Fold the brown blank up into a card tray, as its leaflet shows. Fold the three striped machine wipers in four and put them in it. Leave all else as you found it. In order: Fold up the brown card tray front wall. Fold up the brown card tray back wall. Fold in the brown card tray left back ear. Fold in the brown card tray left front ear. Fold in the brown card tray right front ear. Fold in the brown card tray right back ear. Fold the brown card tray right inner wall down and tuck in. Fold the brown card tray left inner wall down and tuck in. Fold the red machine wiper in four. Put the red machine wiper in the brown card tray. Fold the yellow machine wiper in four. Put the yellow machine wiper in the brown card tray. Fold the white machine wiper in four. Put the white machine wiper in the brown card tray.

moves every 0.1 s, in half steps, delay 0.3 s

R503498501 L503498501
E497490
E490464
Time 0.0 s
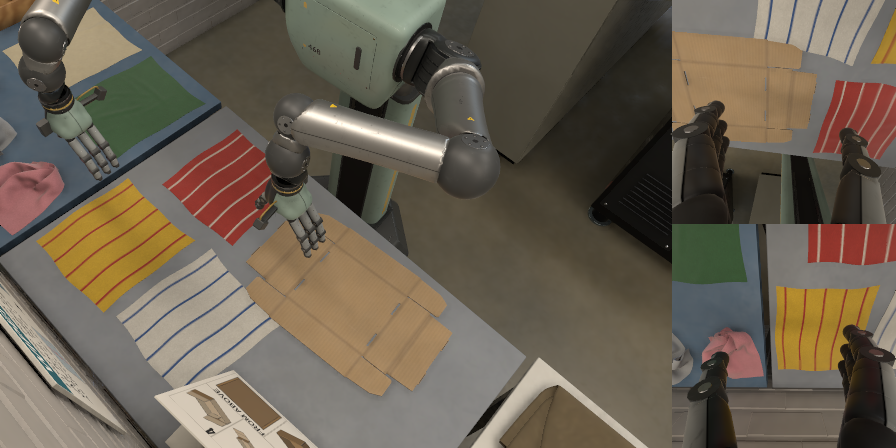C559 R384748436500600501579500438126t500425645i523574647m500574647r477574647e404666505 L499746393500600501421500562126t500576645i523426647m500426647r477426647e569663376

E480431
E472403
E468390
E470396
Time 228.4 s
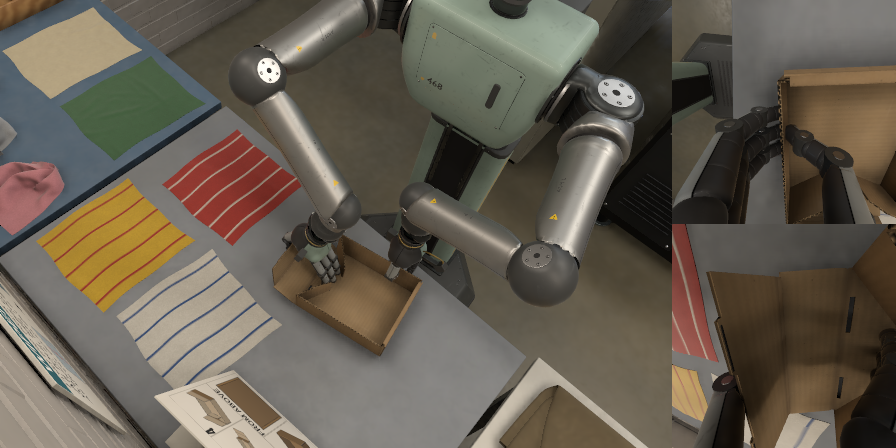C559 R504790399474595516581531450096t500489644i523600630m500602629r477602629e485671423 L564787390498600496439496421000t500508643i523491646m500494646r477496644e597677338

Ri500499500
Ri500499500
hold
hold
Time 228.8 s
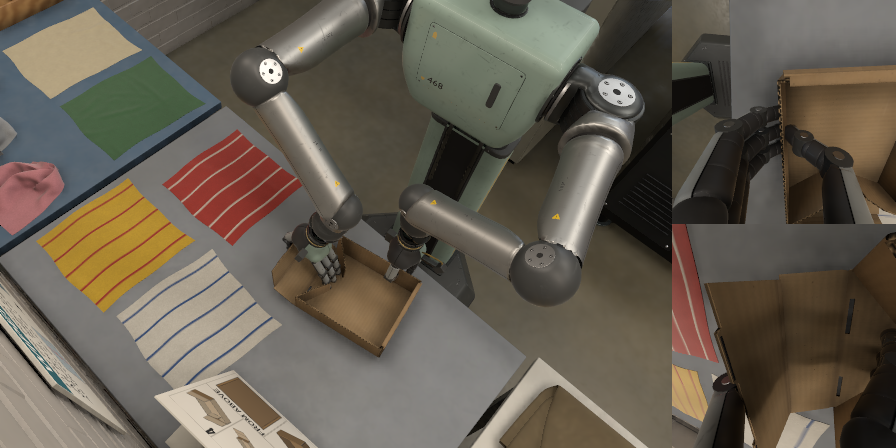C559 R504790399473595517581532450095t500490644i523601630m500602629r477602629e485671422 L564787389498600497438497421000t500508643i523491646m500493646r477496645e598677338

R505494496504500499500
R505488493507500499500
R507486489508500501500
R507488489511500501500i500501500
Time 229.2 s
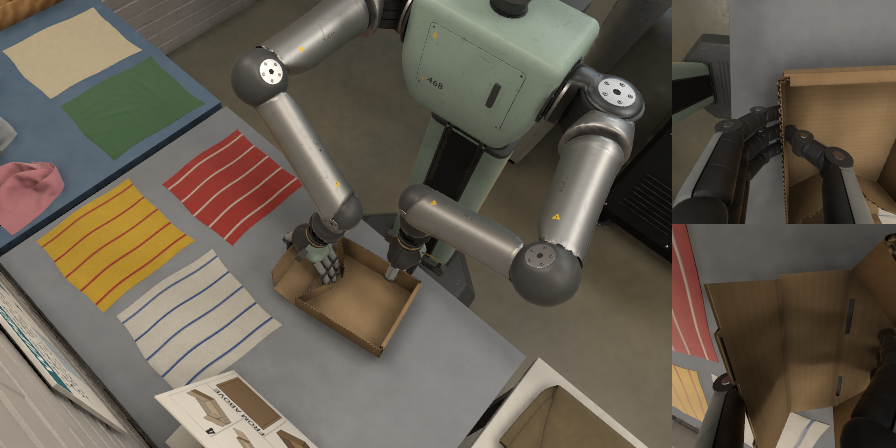C559 R504790399473595517581532450095t500490644i523599631m500602629r477602629e485671422 L564787389498600497438497421000t500508643i523491646m500493646r477496645e598677338

R508486491511500501500
R510486490510500500500
R513486490510500500500i500499500e525494480
R515486490508500501500e531492478
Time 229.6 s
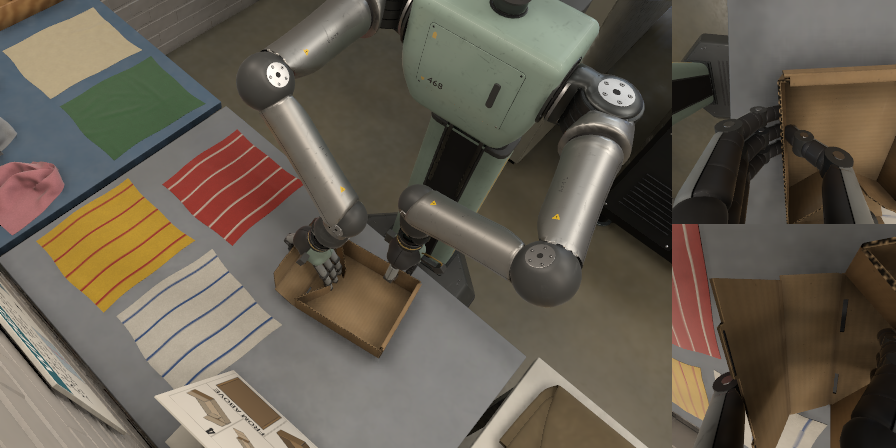C559 R505788397473593523581535453095t500490644i523599631m500602629r477602629e489671419 L564787389498600497438497421000t500508643i523491646m500493646r477496645e598677337

R517488489507498499500i500500499e528490481
R517492489e528492483
R518496491503500498500
R521496491499500496500
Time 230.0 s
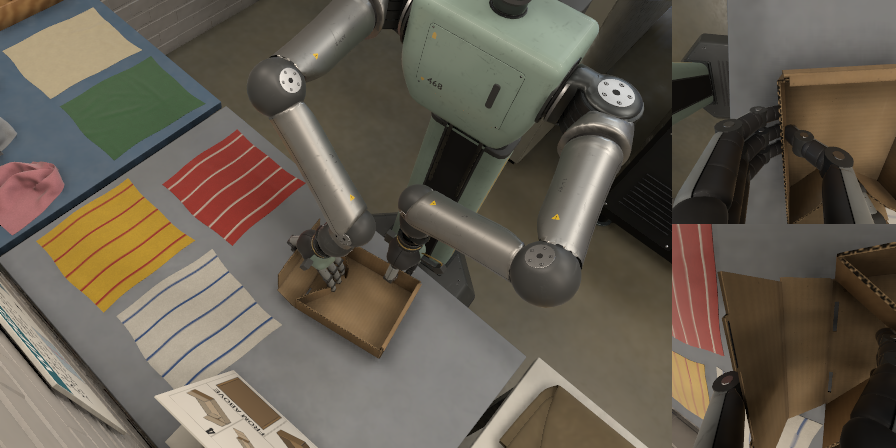C559 R508785396473591530580539455096t500489644i523598632m500602629r477602629e494670416 L564787389498600497438497421000t500508643i523491646m500493646r477496645e598676337

R522498493496500495500
R521500494493502495500
R519502495490502490500
R516502498487502487500
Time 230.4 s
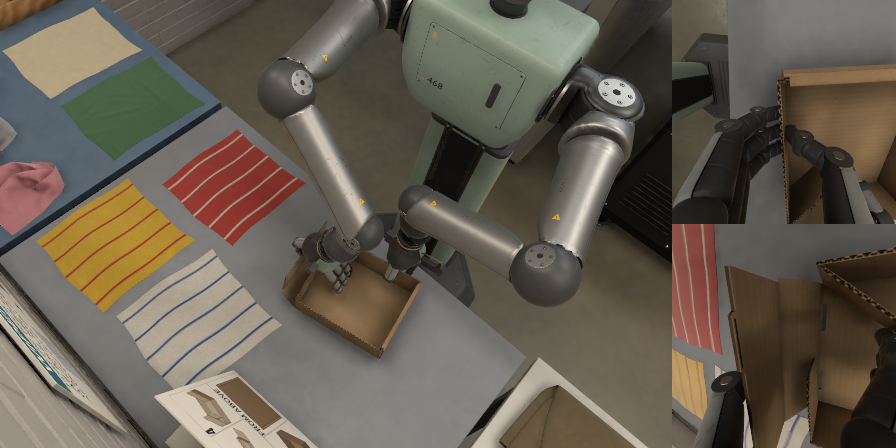C559 R511783394474591532581539456098t500487645i523597632m500602629r477602629e497668414 L564787389498600497438497421000t500508643i523491646m500493646r477496645e598677337

R513502500486502488500
R513502500488502491500r500501500
R500498500500500500500r500501500
R496498501r500499501
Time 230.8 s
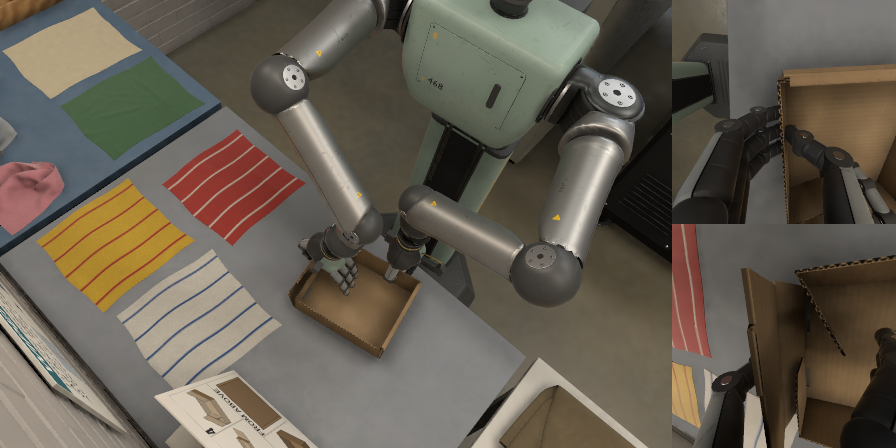C559 R515784393480594526583531453097t500488645i523597632m500602629r477602629e493668416 L564787389498600497439497421000t500508643i523491646m500493646r477496645e598677337

hold
Rr500499500
hold
hold
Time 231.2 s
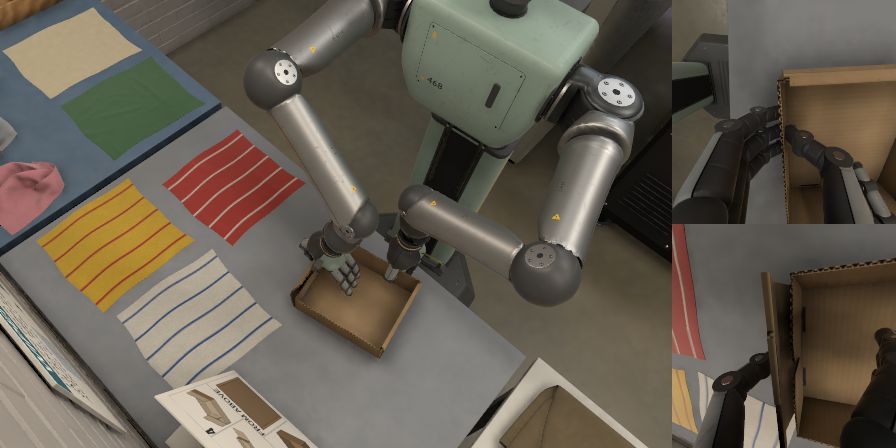C559 R515784393482596523583528452096t500489644i523597632m500602629r477603629e491668417 L564787389498600497439497421000t500508643i523491646m500493646r477496645e598677337

R500496497493500495500
R502494493486500485500
R502490493480502480500
R501490494477502477500
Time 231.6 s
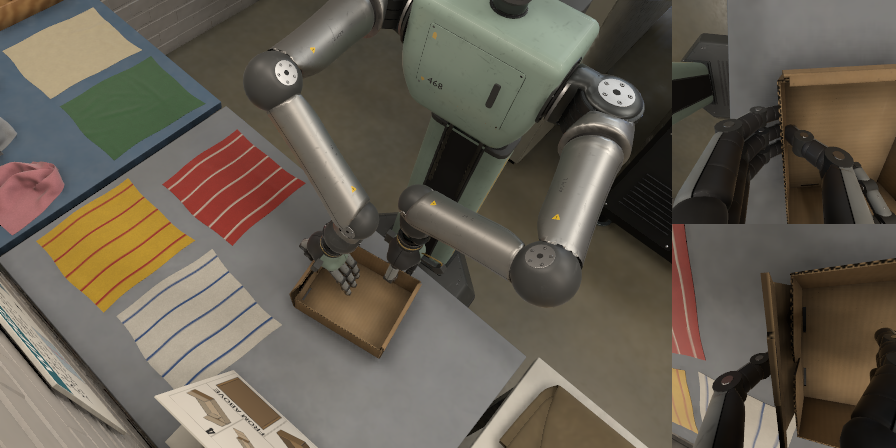C559 R515784393482595523583528452096t500489644i523597632m500602629r477601629e491668417 L564787389498600497438497421000t500508643i523491646m500493646r477496645e598677337

R499492496476502476500
R498492497475502474500
R495492497475500471500
R492494496477500470500e446510583
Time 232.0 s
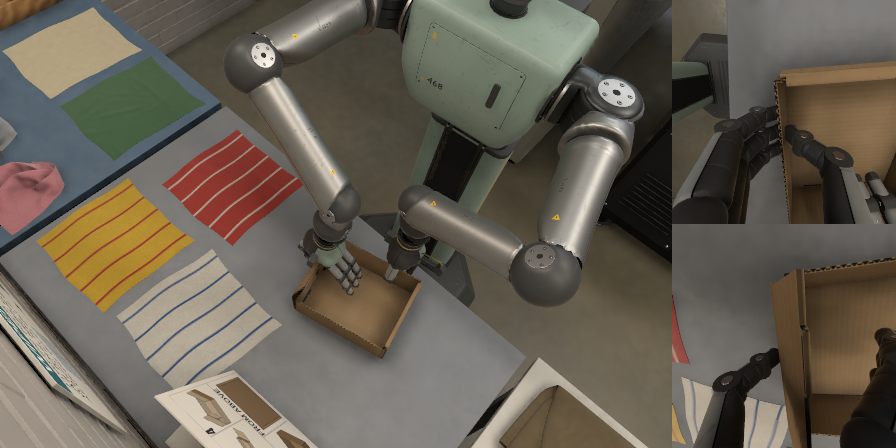C559 R516783391495599511585510449096t500489644i523597632m500602629r477601629e481667427 L564787388498600497439496421000t500508643i523490646m500493646r477496644e598677337

R493496498477500470500
R494496499477502470500
R496496501478502469500 L500514500
R496496501480500468500
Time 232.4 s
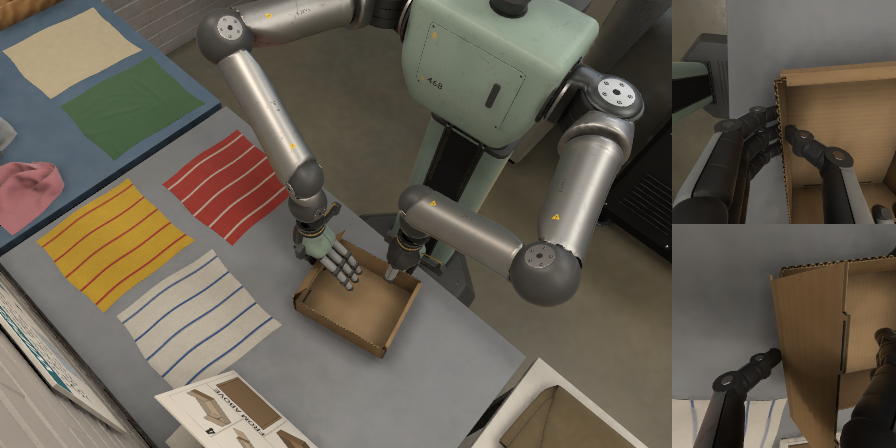C559 R515782390515599493584483449096t500489644i523597632m500602629r477601629e468668444 L564787388498600497439496421000t500508643i523490646m500493646r477496644e598676338

R497500502481500469500 L500512500
R497500502482500471500
R497498502483500472500 L499512498
R497498502483500475500
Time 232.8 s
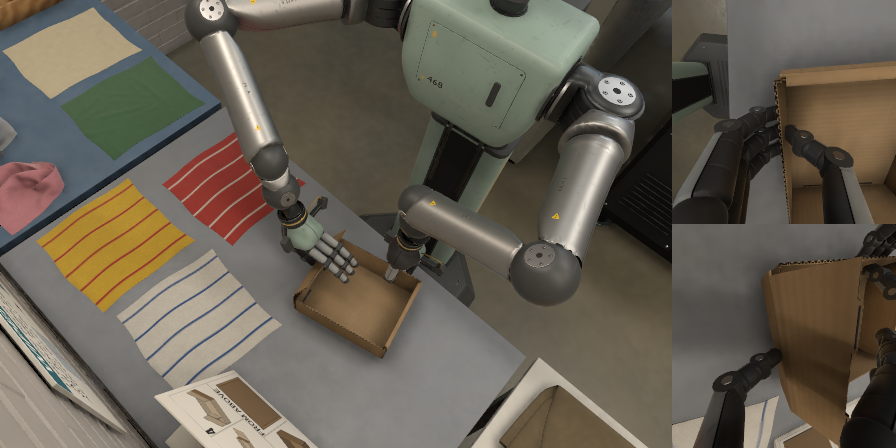C559 R514781390537590478577457453096t500489644i523597632m500602629r477601629e460674462 L564788389498600497439496421000t500508643i523490646m500493646r477496644e598676338

R497500502488500481500
hold
hold
R505496496495500494500t500502500i500499501r500499501
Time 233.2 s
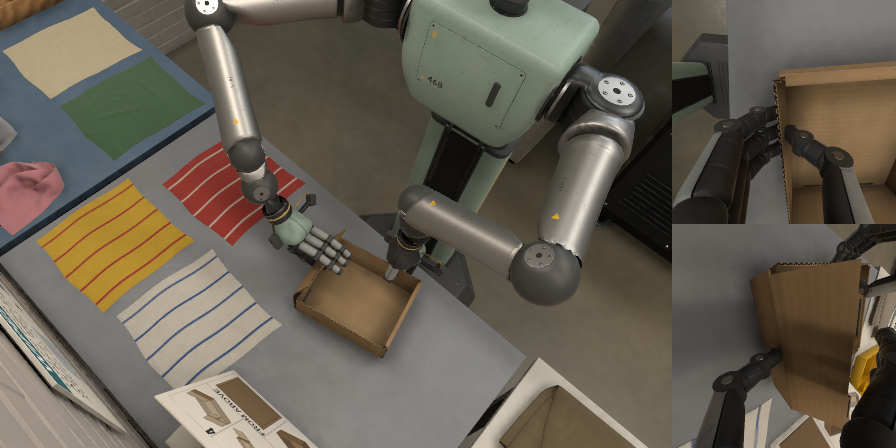C559 R514780390554577467566436460096t500489644i523597632m500602629r477601629e457680474 L564788389498600497439496421000t500507643i523490646m500493646r477496644e598677338

R506494498490500485500t500501501i500495503m500495503r500495503
R504492499487500480500i500492505m500491505r500491505
R503492498487500480500i500489507m500489507r500489507e500514513
R503492498488500481500i500489507m500489507r500489507e501514507
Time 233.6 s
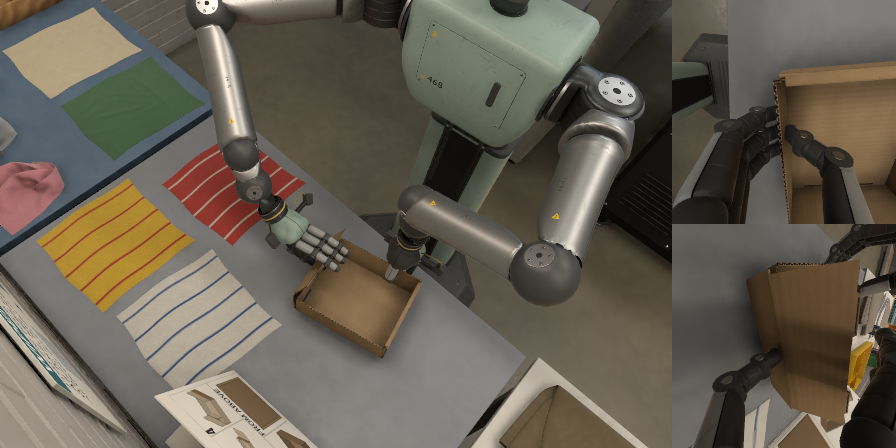C559 R514780390558573464562432462096t500489644i523597632m500602629r477601629e457682476 L564788389498600497439496421000t500507643i523490646m500493646r477496644e598677338

R503490498489500483500i500489507m500489508r500489508e501518512
R504490499490500485500i500489507m500489507r500489507
R504492499493500488500i500489506m500489507r500489507
R508490497i500489505m500489507r500488506
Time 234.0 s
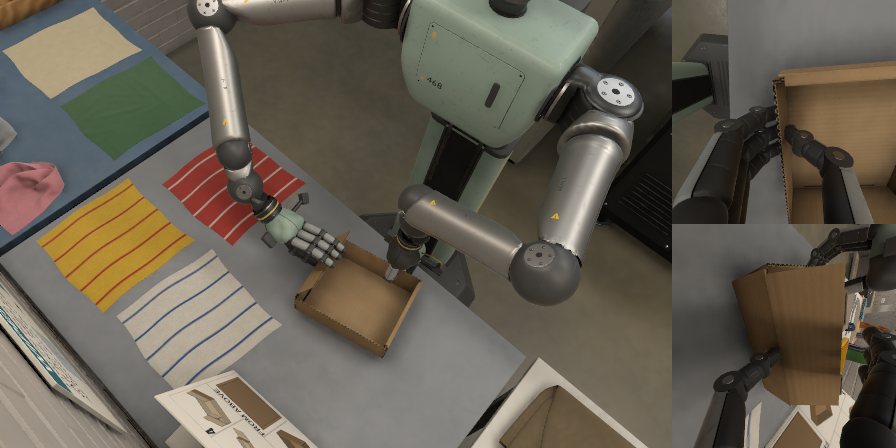C559 R514779390568560458551420469086t500487646i523587638m500591636r477590636e457686480 L564788389498600497439496421000t500507643i523490647m500493646r477496644e598677337

R509492495i500489502m500489504r500489504
R509494495i500490501m500488503r500489502
R509496498i500490500m500488501r500490501
Rt500502499i500490500m500490500r500490500 L499512498
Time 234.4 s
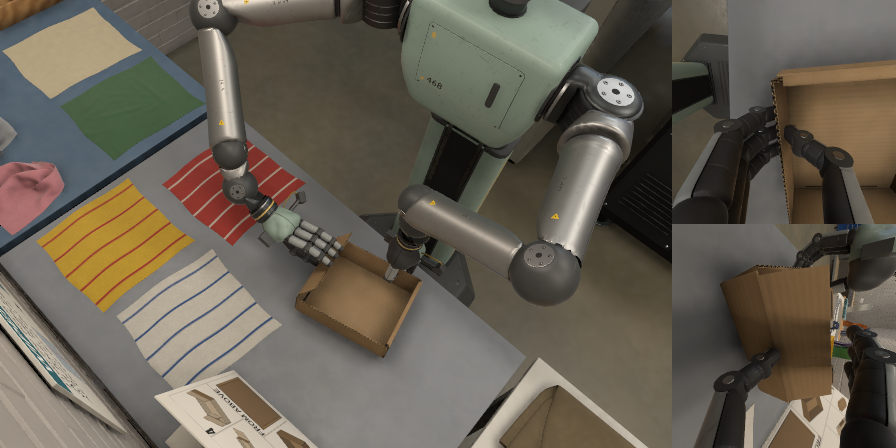C559 R514777390573552455544415473074t500487646i523574646m500579644r477578644e457688482 L564788389498600497439496421000t500507643i523489647m500493646r477496644e598677337

Ri500490500m500490500r500490500 Lt500475485i500520491m500517492
Ri500489500m500490500r500498500
Ri500489500m500489500r500501501
Ri500489500m500489500
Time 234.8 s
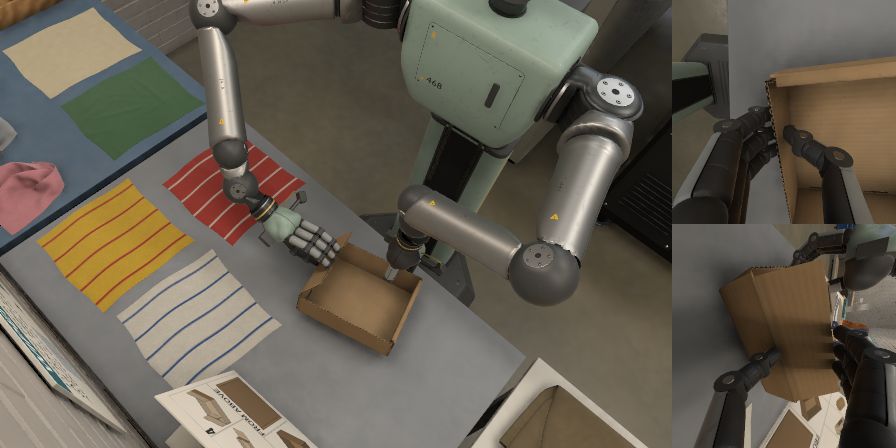C559 R515776389573552455545415473059t500488646i523561647m500564647r477565647e457688482 L564788389498600497439496421000t500507642i523488647m500493646r477496644e598677338

Rt500507497i500499500m500499500r500496500
Rt500508497r500493500
hold
hold
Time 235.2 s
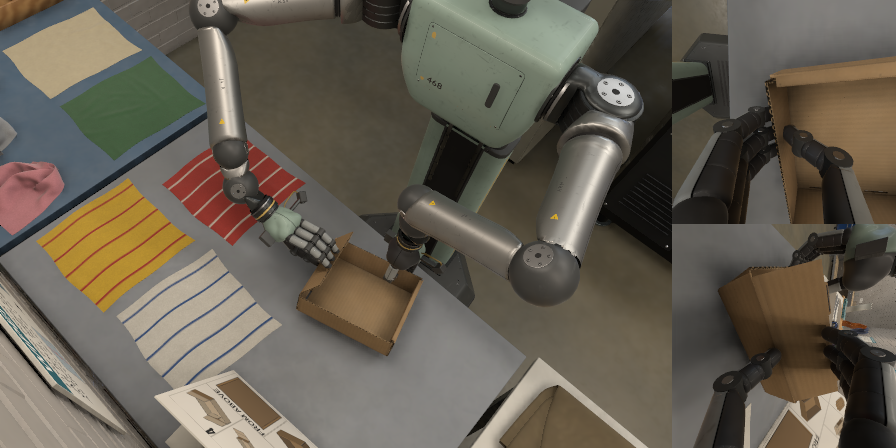C559 R515775389573552455544415473047t500488645i523548647m500552647r477565647e457688482 L564788389498600497439496421000t500507642i523488647m500493646r477496644e598677338

L499512496
hold
Rt500503499m500501500
Rt500501500i500501500m500502500r500501500
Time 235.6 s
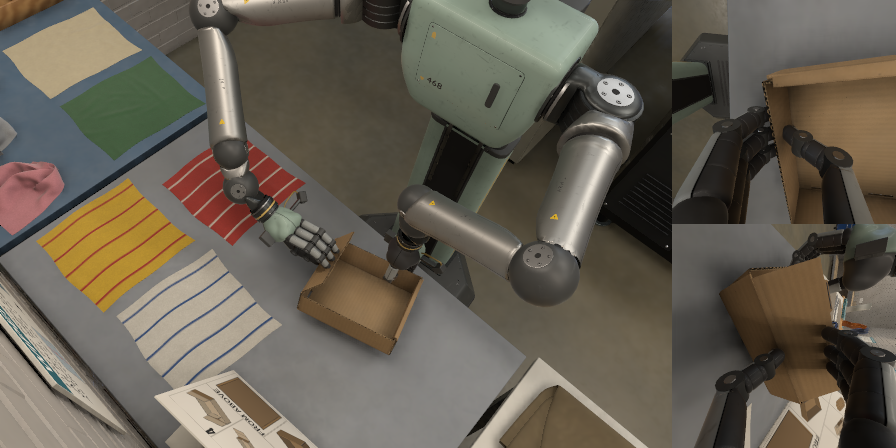C559 R515776389573552455544414473045t500492644i523550647m500554647r477559647e457688482 L564788389498600497439496421000t500506642i523488647m500492647r477496645e598677338

Ri500502500
Rt500500501m500502500
Ri500502500r500501500
Rt500499500
Rr500501500
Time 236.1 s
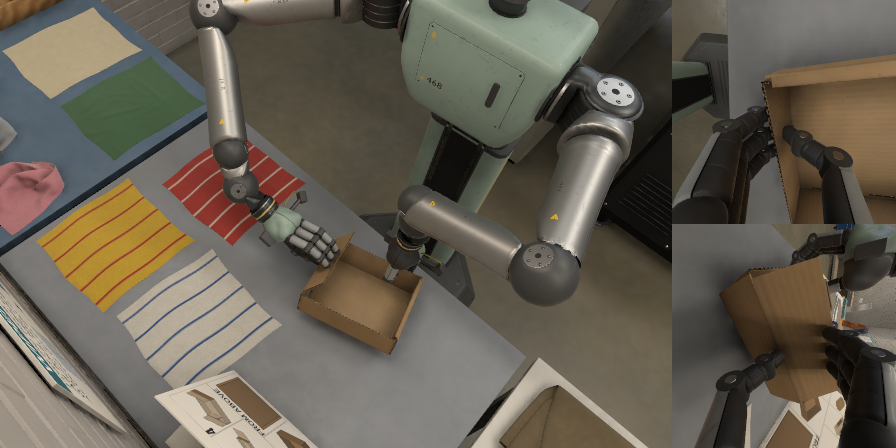C559 R515776389573552455544414473046t500492644i523551647m500556647r477559647e457688482 L564788389498600497439496421000t500506642i523488647m500492647r477496645e598677338

Rm500501500r500501500
hold
Ri500501500r500501500
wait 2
R502508499502496503500t500501500
R498512497506490508500i500499500m500499500
R496514495507488512500t500496500r500499500
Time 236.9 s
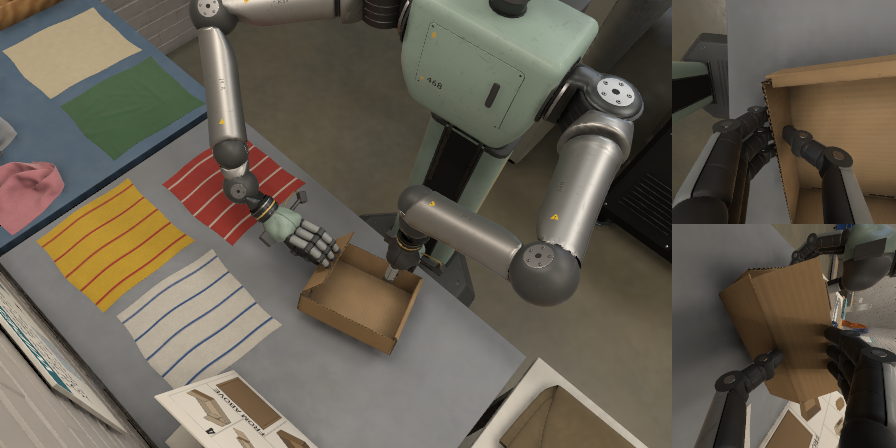C559 R515775389573552455544414473048t500491644i523553647m500557647r477560647e457688482 L564788389498600497439496421000t500506642i523488647m500492647r477496645e598677337

R496514495507488512500t500477501
R499514496510492515500t500474501i500480500m500476500r500470500
R500512497510498520500r500465499
R503510498512500521500r500464497
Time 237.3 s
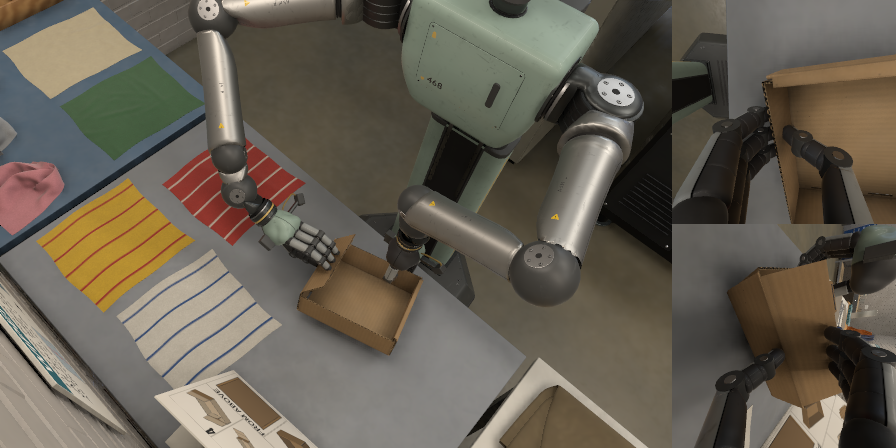C559 R514777389573555460548417474047t500492644i523553647m500557647r477561647e458686478 L564788389498600497439496421000t500506642i523488647m500492647r477496645e598677337

R506512498512500521500r500474495
R506510498512500521500r500482496
R506508501512500521500
R506506501512500521500r500493500
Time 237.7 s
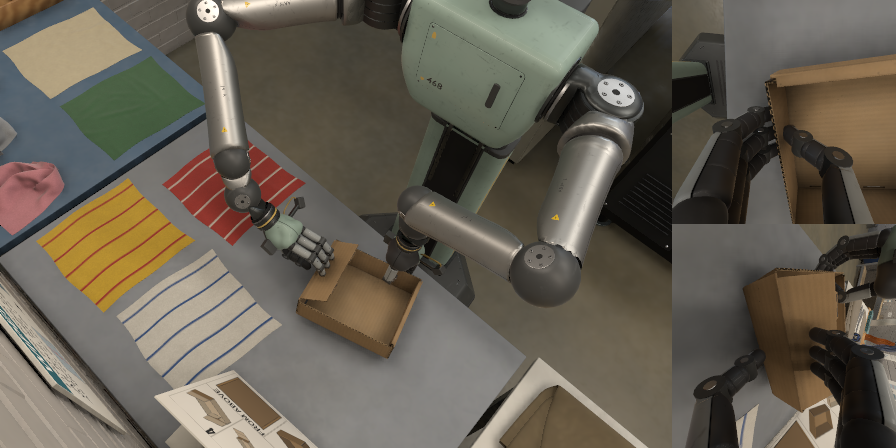C559 R514780388566567467560426470050t500468645i523535647m500535647r477535646e458683473 L563788388498600497439496421000t500507642i523488647m500493646r477497644e598677337

R507506502512500521500r500497501
R507506502512500521500r500500502e508478455 L506512511
R508508504513500520500r500503502
R510508503513500520500r500504502
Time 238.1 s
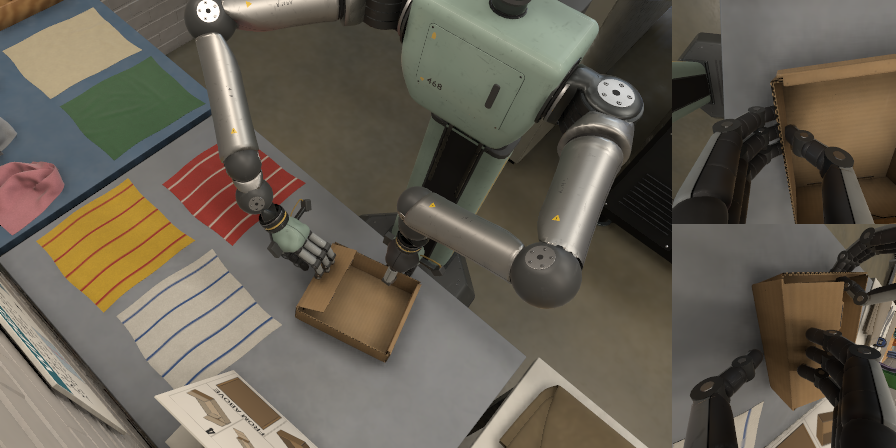C559 R514782387555579472571438465050t500466645i523533647m500533647r477522643e459679467 L563788387498600496439496421000t500508643i523489647m500493646r477498644e598677337

R510508503512498519500r500506503
R510506503511498517500r500507503
R510506503510500515500r500509504
R507508502507500509500r500510503
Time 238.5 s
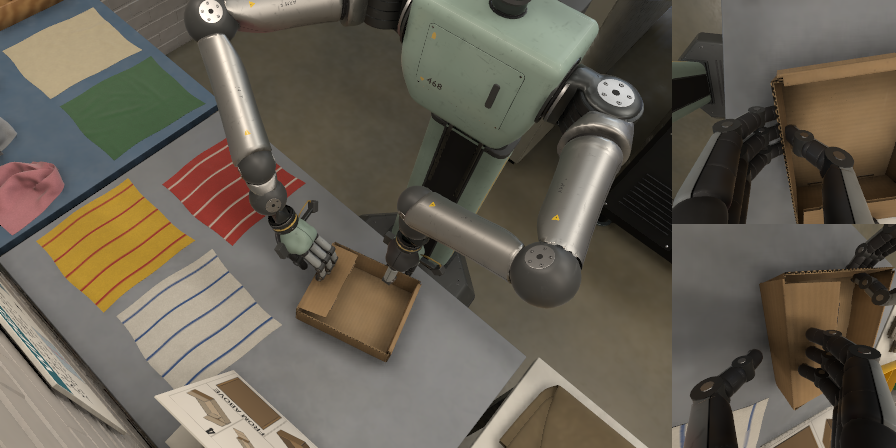C559 R514782387543588478578452461050t500466645i523533647m500533647r477523644e460674460 L563788387498600496439496421000t500508643i523489647m500494646r477498644e598677337

Rr500509502
hold
Rr500504501
Rr500499500
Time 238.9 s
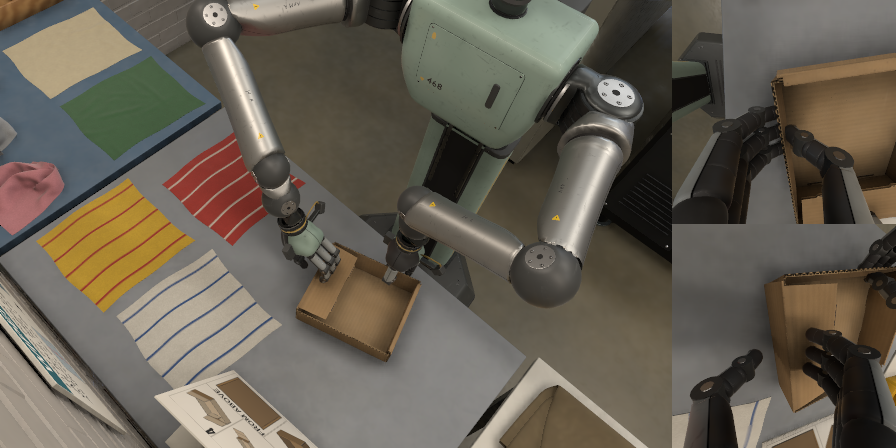C559 R515782387534592482583461459050t500466645i523533647m500533647r477529646e462672455 L563788387498600496439496421000t500508643i523489647m500494646r477498644e598677337

Rr500497499
R504502502501500502500
R507502499504500505500
R511502494503498508500
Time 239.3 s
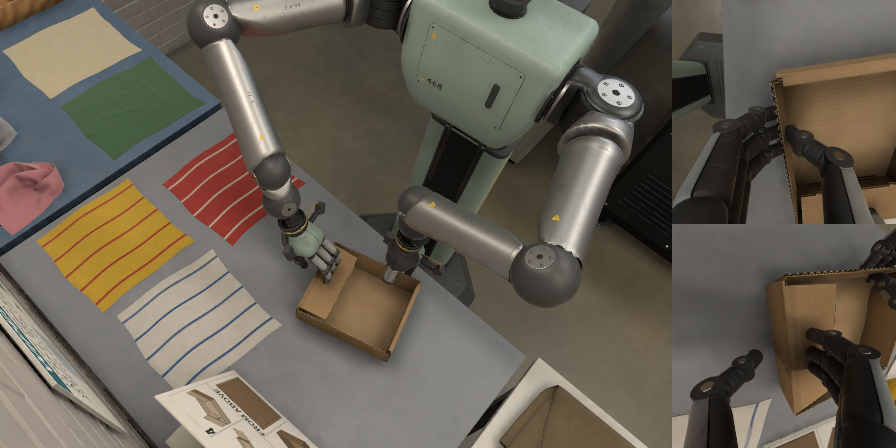C559 R515782387534593483583462459050t500466645i523533647m500533647r477536648e463672454 L563788388498600496439496421000t500508643i523489647m500494646r477498644e598677337

R512500493505498509500
R512500493505500509500r500499500
R513500490505500509500
R511500491506498511500
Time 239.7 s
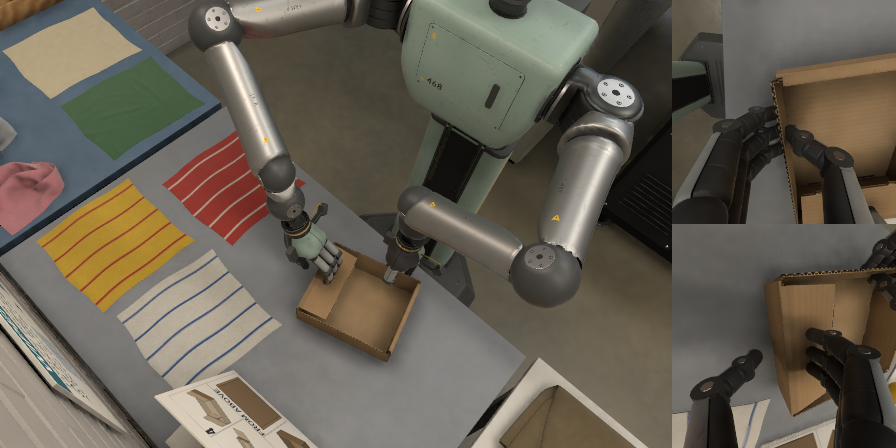C559 R516782387531594485584465459050t500466645i523533647m500533647r477533647e464671452 L563788387498600496439496421000t500508643i523489647m500494646r477498644e598677337

R511500491507498512500
R514502492505500513500
R514502492505500513500m500501500
R511504494508500514500
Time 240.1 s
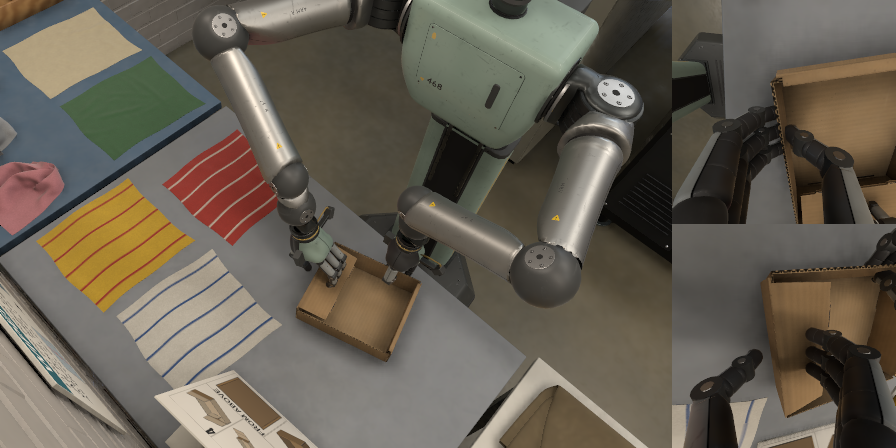C559 R518782385524596488587473459050t500466645i523533647m500533647r477533647e467670446 L563788387498600496439496421000t500508643i523489647m500494646r477498644e598677337

R509504495508500514500
R509506495507500512500
R508508497507500512500r500501500
R507510499507500512500e529498465
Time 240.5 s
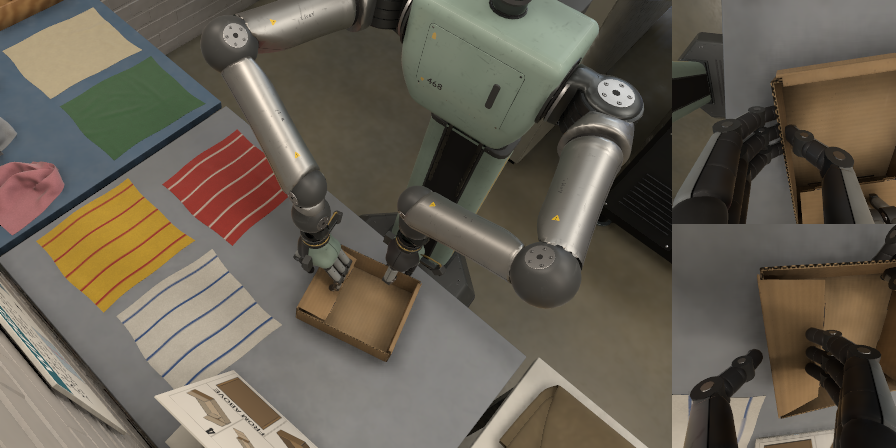C559 R519782383515599493589484458050t500466645i523533647m500533647r477532646e471668438 L563788387498600496439496421000t500508643i523489647m500494646r477498644e598677337

R506512501506500511500e527498466
R503510500505500509500r500501501
hold
R502506503
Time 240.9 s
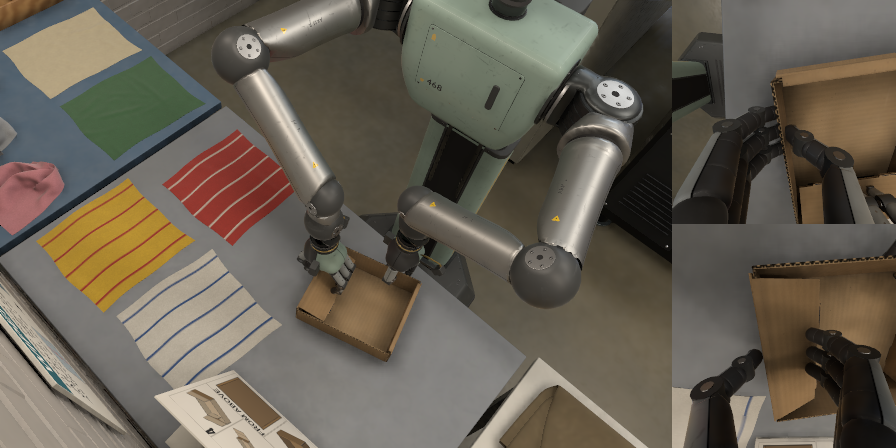C559 R520784382506600497590493458050t500466645i523533647m500533647r477532646e477668431 L563788388498600496439496421000t500508643i523489647m500494646r477498644e598677337

L504514505
hold
R500504503t500503500i500497500m500497500r500497500
R497506505t500505500i500495500m500495500r500495500
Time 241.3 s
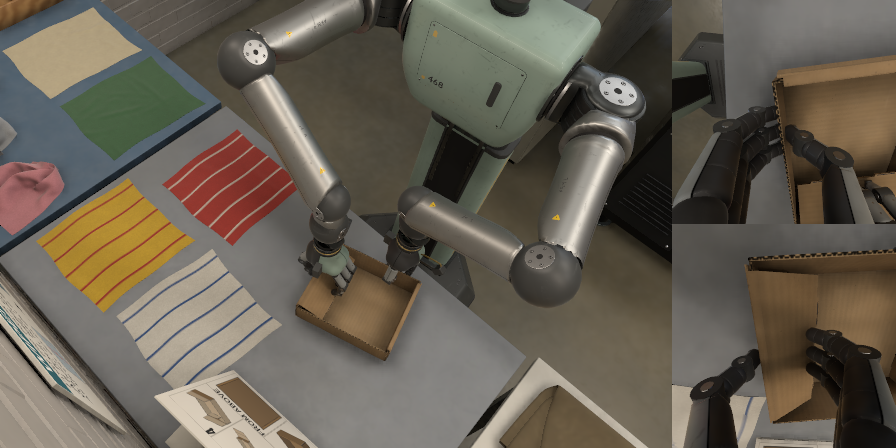C559 R521785382503600498590496457050t500465645i523533647m500533647r477533647e480667428 L563788388498600497439496421000t500508643i523489646m500494646r477498644e598676338

R494508505r500495500 L504512505
R494512505501500502500t500504499i500498499m500498499r500498499
R494514505t500504499i500498499m500498499r500498499
R497514505t500506498i500496499m500496499r500496499
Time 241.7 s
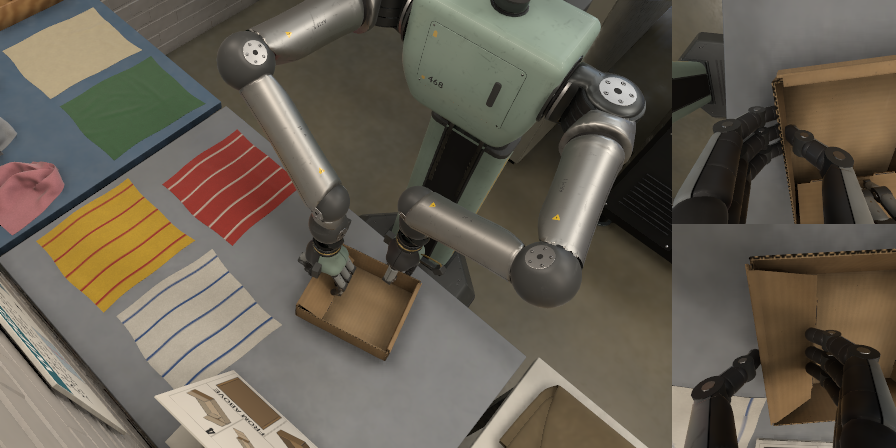C559 R520785382503600498590496458048t500467645i523532647m500532647r477533647e479668428 L563788388497600497439496421000t500508643i523489646m500494646r477498644e598676338

R498514504t500505499
R500516503501500502500
R500516503t500502500
R500514503t500502500i500498500m500498500r500498500
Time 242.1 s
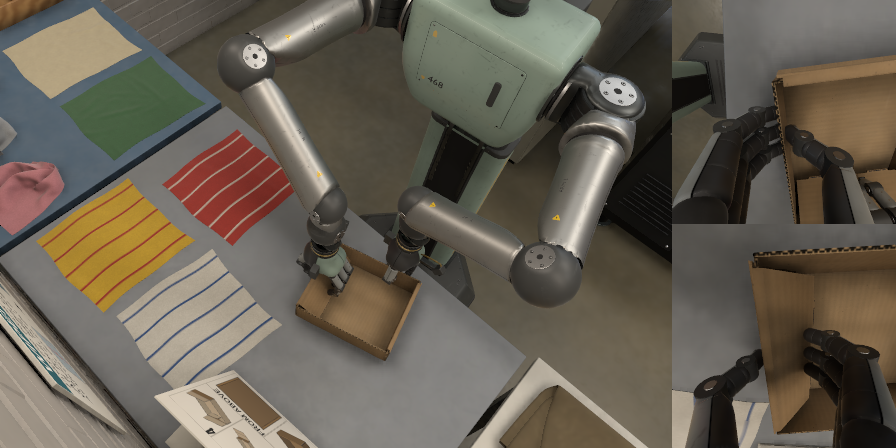C559 R519788383503600499590497457040t500472644i523530646m500530646r477530646e479669428 L563788388497600497439496421000t500508643i523489647m500494646r477498644e598676337

R501514502500500503500t500502500i500497500r500498500
R501514502t500502500m500498500r500498500
R501512502t500503500m500498500r500498500
Rm500498500r500498500
